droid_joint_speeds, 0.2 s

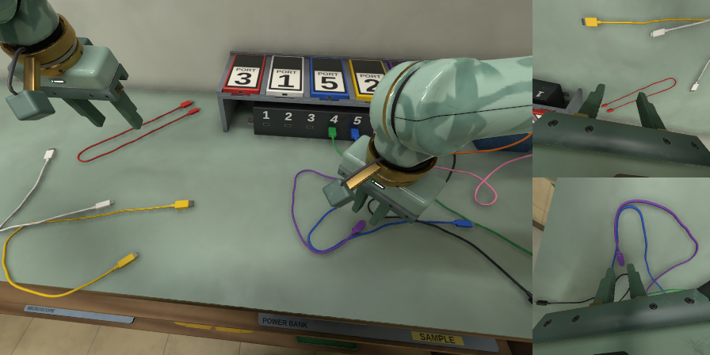R joints 123 35 -106 127 123 -97 161, 422 -133 886, 8 -8 -99, 66 75 0, 21. L joints 115 63 -84 120 126 -113 94, 503 282 971, 26 0 -97, 0 100 0, 55. Torso joints 203. Base. Head 6 52. Camera 204 8 1228, 62 6 -78, 10 -100 0

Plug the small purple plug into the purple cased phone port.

[-0.06, -0.04, -0.03, 0.01, -0.09, 0.04, 0.04, 0.81, 0.00, 0.00, 0.00, 0.00, 0.00, 0.00, -0.01, 0.50, 0.000, 0.000, 0.000, 0.00, 0.00, 0.00]
